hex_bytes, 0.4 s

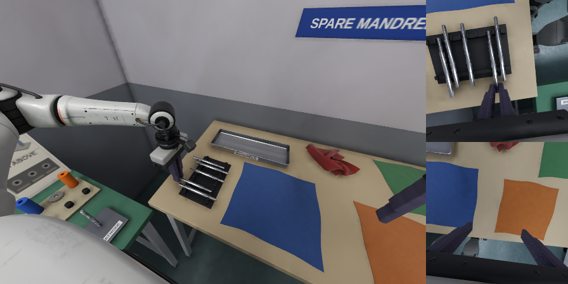R 415 301 98, 0 100 0, 91 0 -42, 128. L -131 445 328, 0 100 0, -41 0 -91, 11. Base. Head 25 40. Camera 1331, 0 64 77, 100 0 0

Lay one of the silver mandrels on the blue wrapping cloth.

8008008008008008000008F07AE664800800800FF2800800800800800
